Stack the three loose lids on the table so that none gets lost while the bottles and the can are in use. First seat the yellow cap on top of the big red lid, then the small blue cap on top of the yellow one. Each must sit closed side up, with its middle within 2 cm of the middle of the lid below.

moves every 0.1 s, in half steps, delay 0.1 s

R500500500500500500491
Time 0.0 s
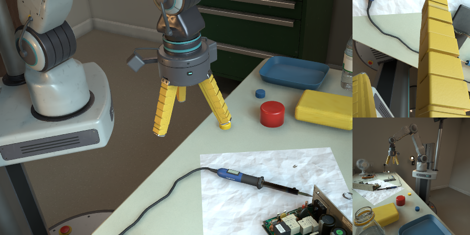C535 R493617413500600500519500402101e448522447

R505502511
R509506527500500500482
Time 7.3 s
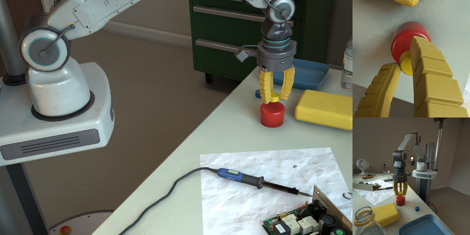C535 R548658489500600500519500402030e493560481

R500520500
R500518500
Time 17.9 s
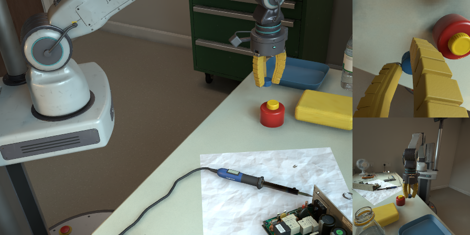C535 R546655505500600500519500402026e491560489

R505492436
R503502456
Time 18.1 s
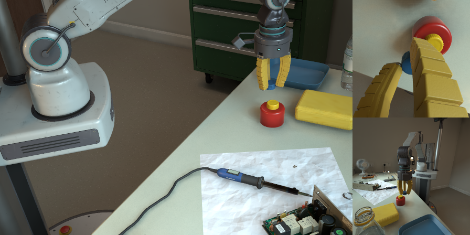C535 R547652496500600500519500402026e491558484

R503506476
R501504490
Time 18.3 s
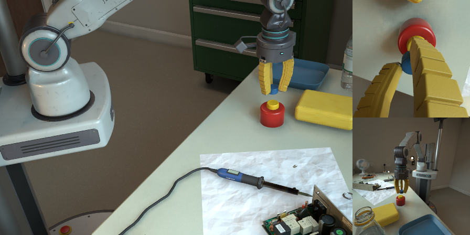C535 R548653491500600500519500402026e491558481

hold
hold
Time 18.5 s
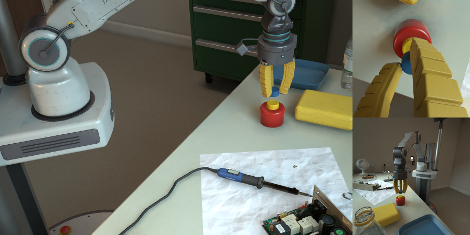C535 R548653490500600500519500402026e491558481

R498508498
R498514498
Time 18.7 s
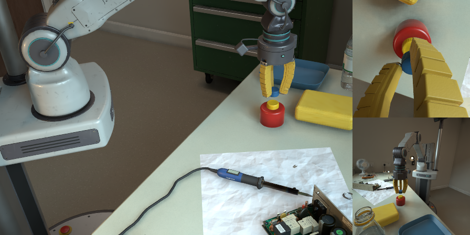C535 R548653490500600500519500402026e491558481

R498520500
R500520500
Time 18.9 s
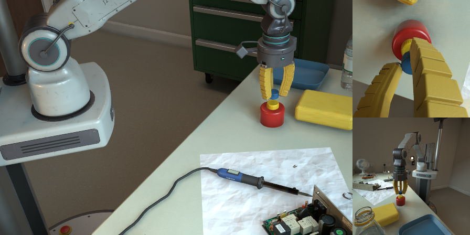C535 R548655489500600500519500402026e492559481

R500518500
R500514498
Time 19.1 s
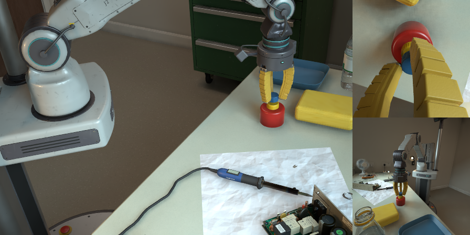C535 R548658490500600500519500402026e492560481

R500510498
R500504498500500500513
